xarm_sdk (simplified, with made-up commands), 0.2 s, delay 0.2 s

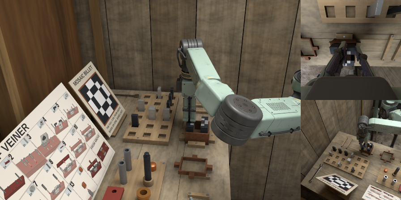R 598 -82 82, 0 2 -100, -1 -100 -2, 24. Base. Camera 541 889 675, 18 -86 -48, -98 -18 -4
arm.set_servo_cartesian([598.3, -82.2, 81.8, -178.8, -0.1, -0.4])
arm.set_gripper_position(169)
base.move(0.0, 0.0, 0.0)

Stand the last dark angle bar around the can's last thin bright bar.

arm.set_gripper_position(275)
base.move(0.0, 0.1, 0.0)
